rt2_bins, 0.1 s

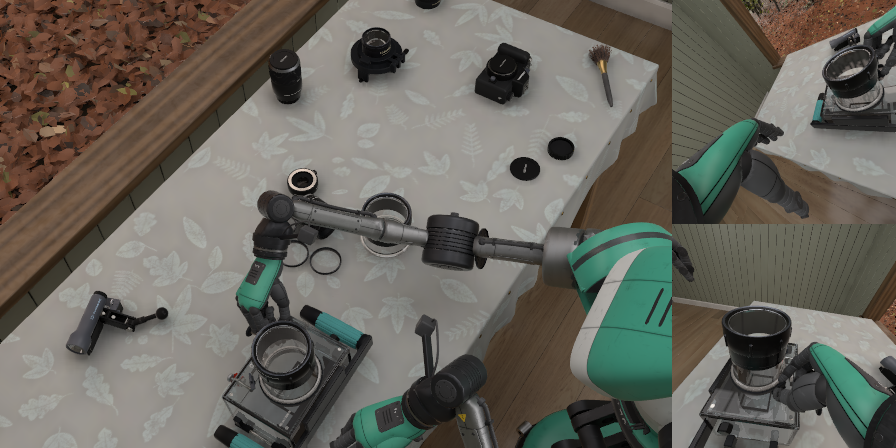R 700 -254 137, -26 43 -86, 81 58 5, 1, tips 15 36 125, 16 60 126, 6 44 74, -10 40 66, -21 39 59. L 583 15 236, 0 0 -100, -100 0 0, 96, tips 15 12 123, 21 -106 124, 4 -106 125, -13 -107 122, -28 -104 102. Camera 674 493 1446, -7 -59 -81, -98 18 -5

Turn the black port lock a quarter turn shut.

0 128 128 128 128 128 116 255 129 137 124 130 119 124 128 128 126 128 128 127 128 128 127 128 128 128 128 128 128 0 128 128 128 128 128 128 128 128 128 128 128 128 128 128 128
